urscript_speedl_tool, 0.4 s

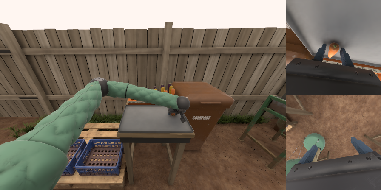R 665 210 140, 0 100 0, 98 0 -21, 110. L 236 481 607, 1 81 58, -100 0 1, 46. Base. Head 12 27. Camera 505, 0 46 89, 100 1 0

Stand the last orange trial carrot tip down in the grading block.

speedl(in_tool([0.000, 0.000, 0.000, 0.00, 0.00, 0.00]), a=5) # right
rq_move(0) # right
speedl(in_tool([0.000, 0.000, -0.001, 0.00, 0.00, 0.00]), a=5) # left
rq_move(176) # left
set_base([0.000, 0.000, 0.000])
set_head([0.00, 0.00])
